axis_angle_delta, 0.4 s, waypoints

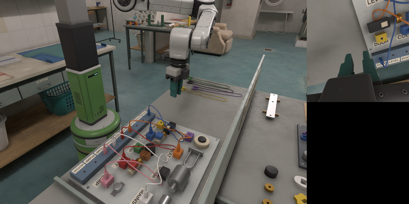R 700 -169 158, -3 1 -100, -15 -99 0, 22. Base. Camera 1000 -837 535, -45 73 -50, 85 52 -1

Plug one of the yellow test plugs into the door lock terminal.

position: -3.1 15.2 -0.4; rotation: 0.11 0.96 0.25 15.8
base: 0.0 0.0 0.0
